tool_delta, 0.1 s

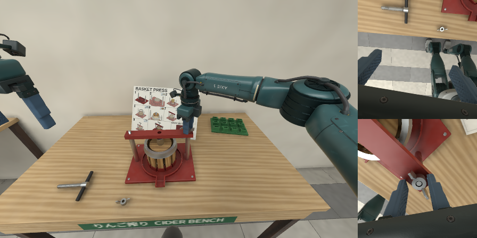R 40 341 432, 0 100 0, 50 0 87, 32. L -340 161 232, 1 100 -1, 99 -1 -11, 110. Base. Head -2 34. Camera 552, 0 56 83, 100 0 0

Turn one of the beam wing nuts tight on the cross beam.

R500500502500500500500 L500500500 B500500500 E500500
